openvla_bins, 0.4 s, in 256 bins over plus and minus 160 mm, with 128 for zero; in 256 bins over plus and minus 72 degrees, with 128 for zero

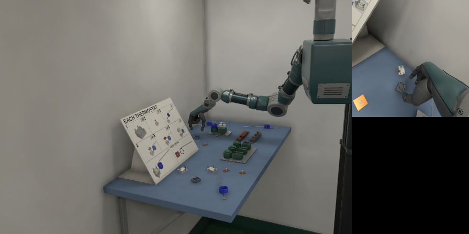R 116 61 1925, 3 96 28, -92 -9 39, 28, tips 15 17 124, 15 77 126, 6 44 74, -10 40 66, -21 39 60. Base. Camera 642, -5 -96 -27

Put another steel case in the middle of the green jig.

127 130 130 128 128 127 74 128 128 128 128 128 128 128 128 128 128 128 128 128 128 128 128 128 128
